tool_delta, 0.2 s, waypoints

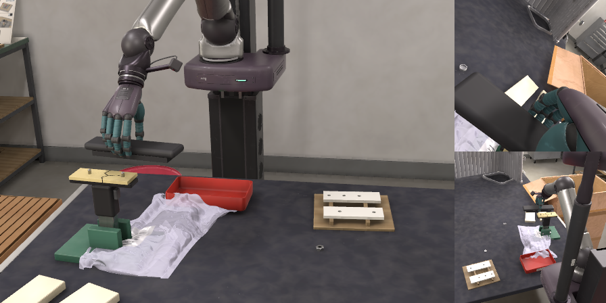R -235 519 1404, 1 100 -1, -28 -1 -96, 51, tips 18 15 125, 20 81 125, 3 80 125, -13 79 122, -28 78 109. Camera 791, -1 36 93, 100 4 0

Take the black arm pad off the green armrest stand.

R567492504500500499485t500550480i500471493m500484496r501493499l501498500
